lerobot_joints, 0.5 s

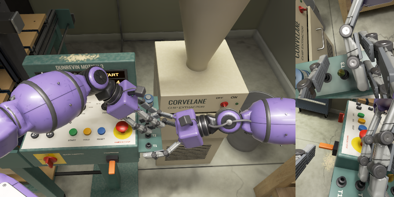R joints 112 41 -86 107 -51 15 -52, 444 283 927, -20 90 -37, 97 23 1, 100. L joints -40 110 58 104 144 -53 105, 522 281 929, 14 -64 -75, -97 -23 1, 60. Torso joints 342. Camera 120 218 1534, 62 12 -78, 19 -98 0
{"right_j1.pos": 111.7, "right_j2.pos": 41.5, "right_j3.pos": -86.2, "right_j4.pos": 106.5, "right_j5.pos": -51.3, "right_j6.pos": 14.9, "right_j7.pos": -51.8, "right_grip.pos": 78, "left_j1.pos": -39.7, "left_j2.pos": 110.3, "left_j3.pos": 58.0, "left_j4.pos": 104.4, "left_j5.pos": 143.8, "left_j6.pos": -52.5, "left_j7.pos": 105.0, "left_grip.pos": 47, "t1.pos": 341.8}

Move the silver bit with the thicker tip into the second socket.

{"right_j1.pos": 111.4, "right_j2.pos": 41.3, "right_j3.pos": -85.3, "right_j4.pos": 105.7, "right_j5.pos": -50.5, "right_j6.pos": 16.6, "right_j7.pos": -51.5, "right_grip.pos": 75, "left_j1.pos": -39.1, "left_j2.pos": 109.0, "left_j3.pos": 58.1, "left_j4.pos": 106.2, "left_j5.pos": 142.0, "left_j6.pos": -51.9, "left_j7.pos": 106.1, "left_grip.pos": 44, "t1.pos": 341.4}
